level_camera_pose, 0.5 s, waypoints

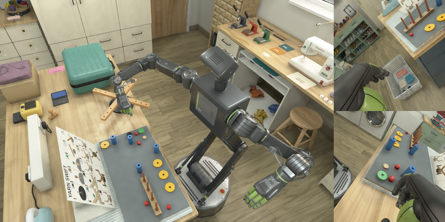R -240 1061 1006, 12 99 6, 37 1 -93, 30, tips 16 16 107, 16 79 108, 6 44 74, -10 40 66, -21 39 59. L 392 944 407, 0 100 0, 92 0 40, 96, tips 15 12 123, 21 -106 124, 4 -106 125, -13 -107 122, -28 -104 102. Base. Camera 1150, 0 72 69, 100 0 0
R440765502512599506537501407030t500500500i500500500m500500500r500500500l500500500 L598736352500600500592500540096t500500500i500500500m500500500r500500500l500500500 B500500500

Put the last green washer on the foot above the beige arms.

R459776475500600501574500433030
